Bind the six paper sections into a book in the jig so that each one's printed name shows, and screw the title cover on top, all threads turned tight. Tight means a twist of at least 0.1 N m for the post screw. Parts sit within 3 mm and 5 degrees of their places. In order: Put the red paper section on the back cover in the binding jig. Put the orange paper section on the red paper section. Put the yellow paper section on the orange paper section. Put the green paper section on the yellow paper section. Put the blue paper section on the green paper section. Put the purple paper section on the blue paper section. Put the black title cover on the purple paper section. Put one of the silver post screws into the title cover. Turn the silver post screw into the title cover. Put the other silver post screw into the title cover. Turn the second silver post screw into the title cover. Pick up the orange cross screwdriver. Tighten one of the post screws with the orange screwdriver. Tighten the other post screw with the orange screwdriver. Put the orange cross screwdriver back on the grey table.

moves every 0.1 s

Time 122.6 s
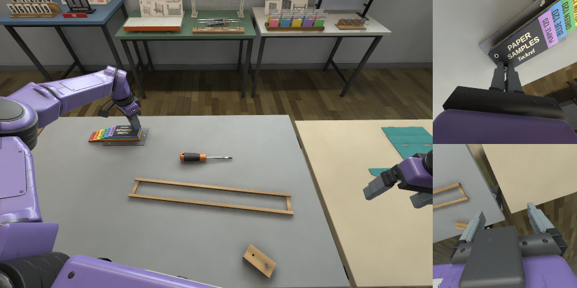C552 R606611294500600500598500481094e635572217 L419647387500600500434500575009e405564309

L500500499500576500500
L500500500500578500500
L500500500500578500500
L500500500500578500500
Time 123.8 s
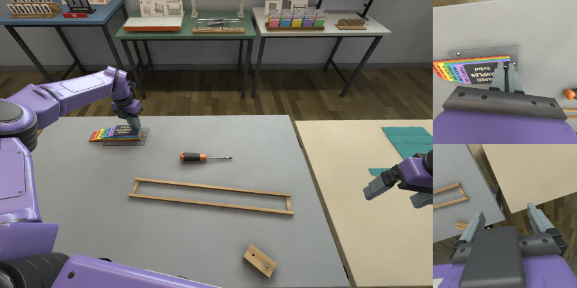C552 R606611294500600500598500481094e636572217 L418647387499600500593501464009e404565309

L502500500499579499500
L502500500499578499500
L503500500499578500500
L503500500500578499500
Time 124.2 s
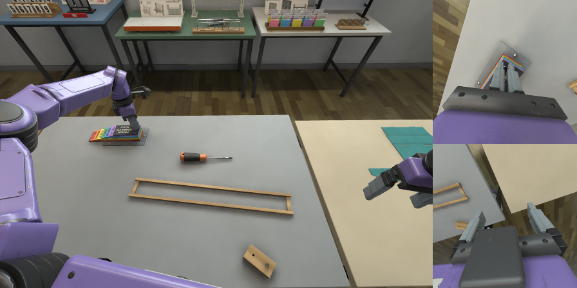C552 R606611294500600500598500481094e636572217 L418647387499600500530500405009e404566309

L503500499499579499500
L503500499499579499500
L503500499499575500500
L503500498499554500500
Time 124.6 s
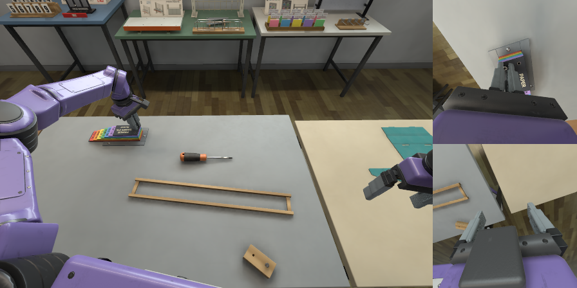C552 R606611294500600500598500481094e636572217 L418647387499600500445500417009e404566308

hold
hold
L503500498499502499500
hold
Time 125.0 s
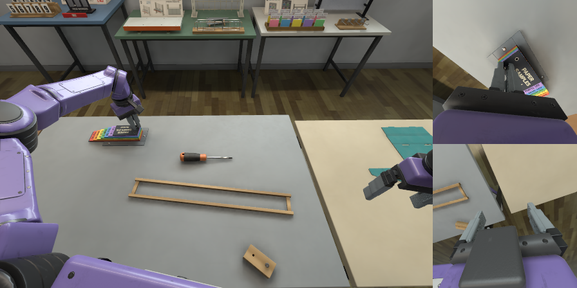C552 R606611294500600500598500481094e636572217 L418647387499600500425500434009e404566308

hold
hold
L503500498499475499510
L503500498500450499508
L502500499500429500500
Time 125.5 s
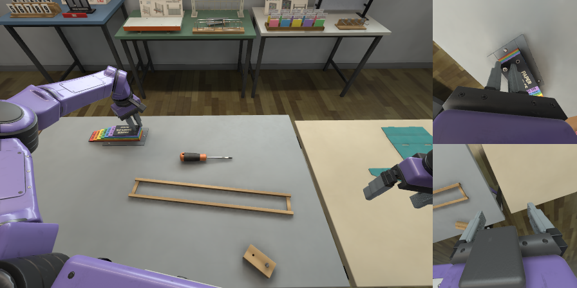C552 R606611294500600500598500481094e635572217 L419647387500600500441500419017e404566309

L500500500500423500500
L499500500500422500500
L499500499500422500500
L500499499500422500500
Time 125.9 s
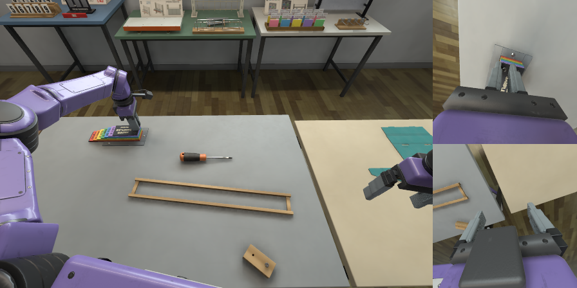C552 R606611294500600500598500481094e635572217 L419647387500600500524500403017e404566309

L500500499500422500500
L500500500500421500500
L500500500500421500500
L500500500500421500500e502496501
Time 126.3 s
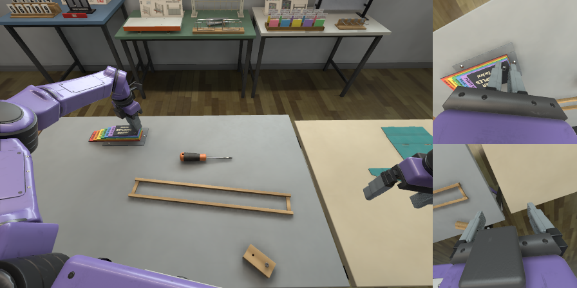C552 R606611294500600500598500481094e635572217 L418647387500600500591500459017e404566309

L500499500500422501500
L500499500500422501500
L500499500500422501500
L500500500500421500500
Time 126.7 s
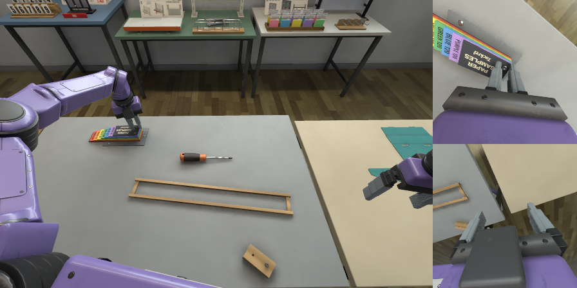C552 R606611294500600500598500481094e635572217 L419647387500600500589500545017e404565309

L500500500501421500500
L500500500500421500500
L500500500500422500500
L500499500500422500500
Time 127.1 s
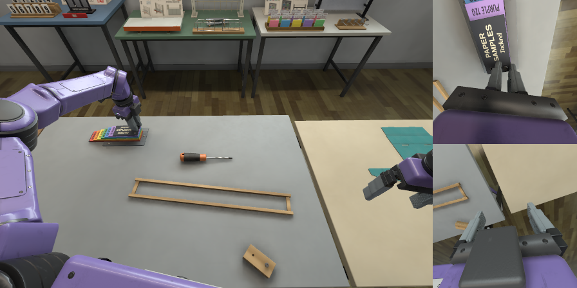C552 R606611294500600500598500481094e635572217 L419647387500600500520500598017e405565309

L500500500500422501500
L500499499500422501500
L500500499500426500500
L501499500500446500500
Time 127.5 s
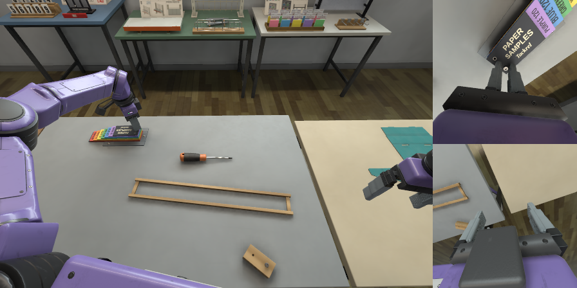C552 R606611294500600500598500481094e635572217 L419647387500600500437500578017e405565309

L500500500500470500483
hold
hold
hold
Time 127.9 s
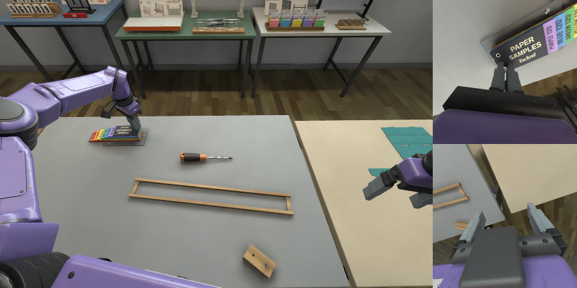C552 R606611294500600500598500481094e635572217 L418647387500600500419500558009e405565309

L502500499500505500500
L502501499500525500500
L501501499500550499500
L501501499499569499500
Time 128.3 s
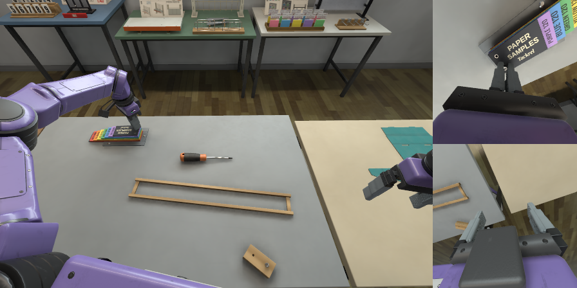C552 R606611294500600500598500481094e635572217 L419647387499600500433499574009e405565309

L501501499499577499500
L501501499499579500500
L501501499500579500500
L501501499500580500500
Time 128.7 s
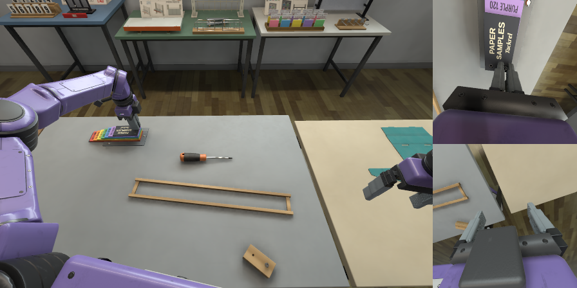C552 R606611294500600500598500481094e635572217 L418647387500600500503500600009e404565309

L501501499500580500500
L502501499500580500500
L502501499499580500500
L502501500499580499500
